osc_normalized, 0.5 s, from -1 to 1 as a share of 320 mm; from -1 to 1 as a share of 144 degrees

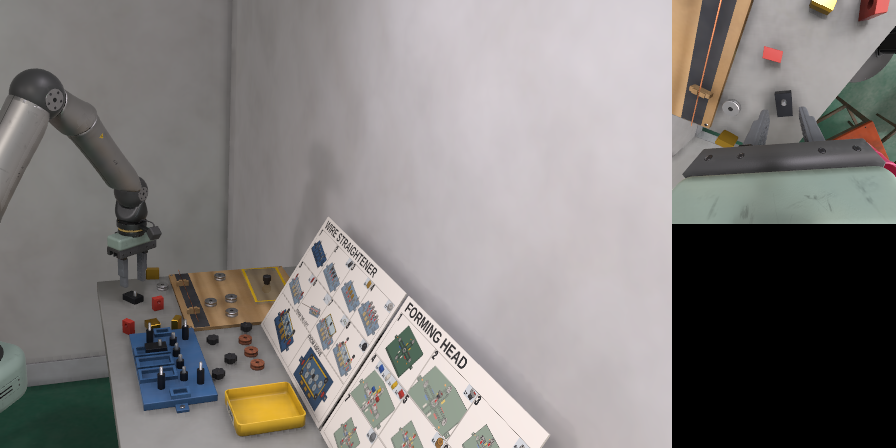R 499 -100 50, 0 0 -100, -95 31 0, 42. Base. Camera -945 -993 807, 91 25 -33, 29 -96 7

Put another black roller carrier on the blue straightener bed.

[0.000, 0.001, -0.076, 0.000, 0.000, 0.000, 0.23, 0.000, 0.000, 0.000]
